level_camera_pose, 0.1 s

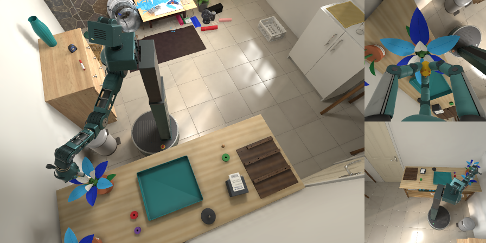R -583 1089 166, 0 100 0, 67 0 74, 17, tips 0 -16 151, 15 9 151, -15 9 151. Base. Camera 1478, -1 92 40, 100 1 0
R354772292500600500567500574017t500500500i500500500m500500500 B500500500

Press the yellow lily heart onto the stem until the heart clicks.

R355780290500600500566500575003t500522487i470487480m529485480
